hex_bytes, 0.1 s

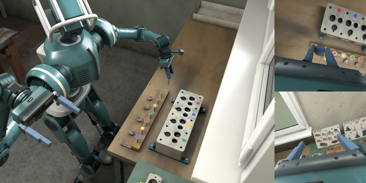R -191 553 410, 85 27 -45, -47 2 -88, 110. L 208 938 1065, 29 95 -12, -38 0 -92, 36. Base. Camera 1142, 2 71 70, 100 -2 0

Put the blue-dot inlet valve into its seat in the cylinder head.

8008008008008008000008E38B582B800800800BBC800800800
